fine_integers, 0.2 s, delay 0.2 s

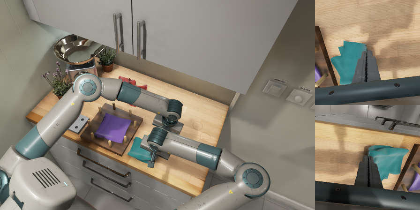R 472 -153 72, 17 9 -98, -1 100 9, 2. L 576 -152 74, 2 9 -100, 1 -100 -9, 2. Base. Camera 17 -306 1092, 57 20 -79, 41 -91 6
47200,-15343,7197,-53,29717,1309,195,57621,-15245,7363,-30500,-144,-238,219,0,0,0

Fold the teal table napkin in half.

47213,-19079,3951,-148,30157,1888,302,57683,-19076,4162,-30122,-108,506,491,1,16,4
